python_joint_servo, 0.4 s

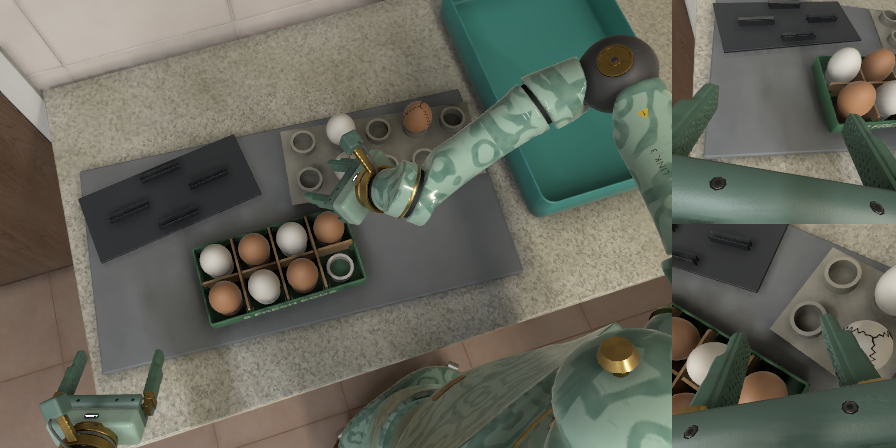R joints 95 24 -119 107 48 -61 -71, 518 -43 133, 66 26 -70, 36 -93 0, 58. L joints -15 66 9 114 -102 44 -39, 448 364 172, 69 -48 -54, -57 -82 0, 100. Torso joints 526. Base. Camera 188 166 1044, 27 -19 -94, -58 -81 0
right.servo_j([1.654, 0.424, -2.079, 1.875, 0.834, -1.058, -1.240])
right.gripper.move(0.058)
left.servo_j([-0.258, 1.155, 0.159, 1.988, -1.783, 0.769, -0.687])
left.gripper.move(0.100)
torso.move(0.526)
base.move(0.000, 0.000, 0.000)

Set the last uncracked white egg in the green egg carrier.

right.servo_j([1.686, 0.535, -2.127, 1.731, 0.844, -0.827, -1.443])
left.servo_j([-0.257, 1.155, 0.158, 1.987, -1.784, 0.769, -0.686])
